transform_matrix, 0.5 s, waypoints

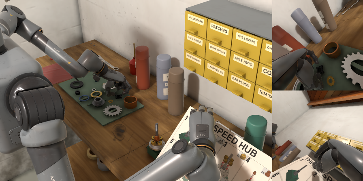R 473 -359 1131, 62 55 -56, 40 39 83, 12, tips 17 32 124, 25 61 124, 6 61 124, -14 61 121. L 549 191 919, 1 0 -100, -95 31 -1, 17, tips 17 -23 108, 26 -69 109, 6 -44 75, -13 -40 66. Base. Camera -139 -918 1780, 48 69 -54, 80 -60 -5
right matrix: -0.677 0.401 0.617 0.473 0.736 0.390 0.554 -0.359 -0.019 0.829 -0.559 1.131; gripper: 0.012; thumb: 0.017 0.032 0.124; index: 0.025 0.061 0.124; middle: 0.006 0.061 0.124; ring: -0.014 0.061 0.121
left matrix: -0.307 -0.952 0.010 0.549 -0.952 0.307 0.003 0.191 -0.006 -0.008 -1.000 0.919; gripper: 0.017; thumb: 0.017 -0.023 0.108; index: 0.026 -0.069 0.109; middle: 0.006 -0.044 0.075; ring: -0.013 -0.040 0.066
base: 0.000 0.000 0.000

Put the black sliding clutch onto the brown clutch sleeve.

right matrix: -0.677 0.401 0.617 0.472 0.736 0.390 0.554 -0.359 -0.019 0.829 -0.559 1.131; thumb: 0.017 0.032 0.123; index: 0.025 0.061 0.125; middle: 0.006 0.061 0.125
left matrix: -0.308 -0.951 0.013 0.548 -0.951 0.308 0.001 0.191 -0.005 -0.012 -1.000 0.906; gripper: 0.018; thumb: 0.018 -0.022 0.107
